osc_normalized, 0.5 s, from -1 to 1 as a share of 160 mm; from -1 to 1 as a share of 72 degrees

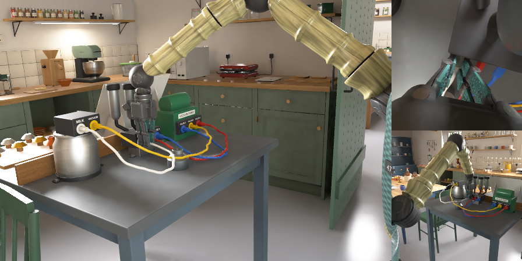R 835 -496 76, 0 0 -100, -59 -81 0, 14. Camera 626 769 433, 2 -97 -25, -100 -1 -4

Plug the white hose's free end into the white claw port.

[-0.002, -0.001, 0.000, 0.000, 0.000, 0.000, 0.43]
